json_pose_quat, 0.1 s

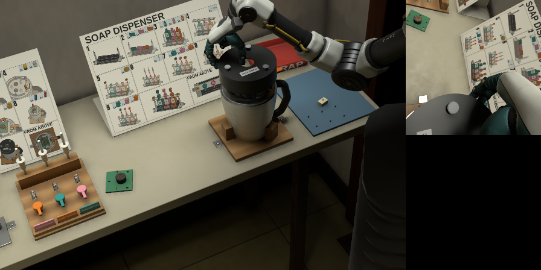R 497 -353 1049, -22 2 -98, 97 -6 -22, 53, tips 14 15 124, 24 83 126, 6 83 125, -10 41 57, -22 41 52. Base. Camera 206 1011 2150, 19 -69 -70, -98 -20 -7
{"arm": {"position": [0.497, -0.353, 1.049], "rotation": [0.082, -0.725, -0.680, 0.074], "gripper": 0.053, "thumb": [0.014, 0.015, 0.124], "index": [0.024, 0.083, 0.126], "middle": [0.006, 0.083, 0.125], "ring": [-0.010, 0.041, 0.057], "little": [-0.022, 0.041, 0.052]}, "base": [0.000, 0.000, 0.000]}

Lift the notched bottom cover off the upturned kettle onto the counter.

{"arm": {"position": [0.497, -0.352, 1.055], "rotation": [0.084, -0.725, -0.680, 0.074], "gripper": 0.038, "thumb": [0.017, 0.044, 0.117], "index": [0.023, 0.069, 0.123], "middle": [0.006, 0.068, 0.122], "ring": [-0.011, 0.042, 0.056], "little": [-0.022, 0.042, 0.051]}}
